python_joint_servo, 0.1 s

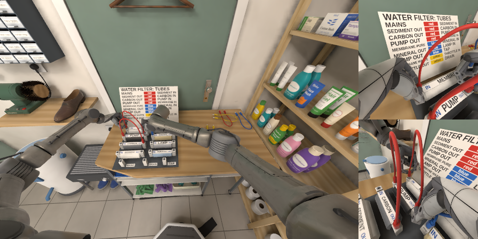R joints 63 1 -65 65 53 -49 43, 632 267 932, -27 27 -92, 79 61 -5, 2, tips 18 37 122, 19 61 124, 7 49 67, -11 47 60. L joints 27 58 -26 82 90 -48 11, 682 408 940, -5 -57 -82, -100 7 1, 1, tips 18 -38 122, 19 -62 123, 7 -48 68, -11 -47 60. Torso joints 831. Base. Head 3 43. Camera 138 9 1534, 73 4 -69, 6 -100 0
right.servo_j([1.093, 0.013, -1.143, 1.136, 0.921, -0.852, 0.748])
right.gripper.move(0.002)
right.move_thumb(0.018, 0.037, 0.122)
right.move_index(0.019, 0.061, 0.124)
right.move_middle(0.007, 0.049, 0.067)
right.move_ring(-0.011, 0.047, 0.060)
left.servo_j([0.472, 1.008, -0.448, 1.438, 1.571, -0.836, 0.200])
left.gripper.move(0.001)
left.move_thumb(0.018, -0.038, 0.122)
left.move_index(0.019, -0.062, 0.123)
left.move_middle(0.007, -0.048, 0.068)
left.move_ring(-0.011, -0.047, 0.060)
torso.move(0.831)
base.move(0.000, 0.000, 0.000)
head.move(0.061, 0.754)

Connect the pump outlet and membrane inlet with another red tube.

right.servo_j([1.088, 0.011, -1.142, 1.123, 0.934, -0.845, 0.734])
right.gripper.move(0.000)
right.move_thumb(0.021, 0.066, 0.109)
right.move_index(0.025, 0.035, 0.107)
right.move_middle(0.007, 0.048, 0.068)
left.servo_j([0.474, 1.006, -0.448, 1.434, 1.572, -0.837, 0.197])
left.gripper.move(0.000)
left.move_thumb(0.020, -0.064, 0.110)
left.move_index(0.024, -0.037, 0.106)
left.move_ring(-0.011, -0.046, 0.060)
